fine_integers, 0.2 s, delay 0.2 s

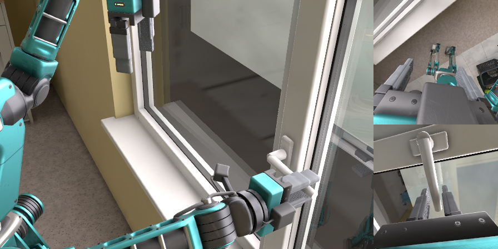R 718 101 1067, 64 76 -9, 6 6 100, 29. L 376 162 1250, 0 0 -100, 0 -100 0, 94. Camera 676 -483 1551, -25 80 -54, 96 29 0
71842,10084,106711,7017,19082,17481,2874,37648,16173,125047,31412,12,10,9400

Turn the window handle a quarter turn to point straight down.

71827,10082,106745,7016,19072,17462,0,37661,16161,125044,31410,12,4,9400
